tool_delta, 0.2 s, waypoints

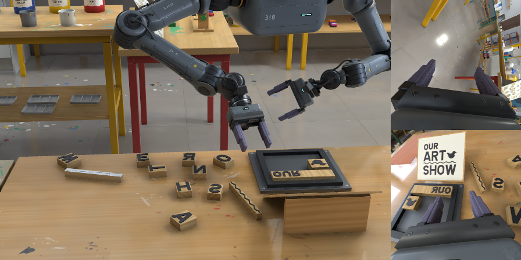R 165 666 1383, 27 53 -80, -95 0 -31, 64. L 285 718 1811, -87 49 8, -33 -70 63, 94. Base. Camera 760, 0 41 91, 100 1 0

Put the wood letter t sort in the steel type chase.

R491549487502501498500 L500500500 B500500500
